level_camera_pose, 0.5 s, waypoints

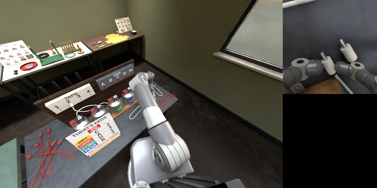R 93 900 720, 3 99 -11, 27 -12 -96, 18, tips 0 -23 157, 30 123 158, 0 18 160, -30 124 158. Base. Camera 1668, 0 77 64, 100 0 0
R523725430503599489527488404018t500500500i500500500m500500500r500500500 B500500500

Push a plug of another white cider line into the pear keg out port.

R523725430503599489527488404000t500514493i500485511m500475486r500485512
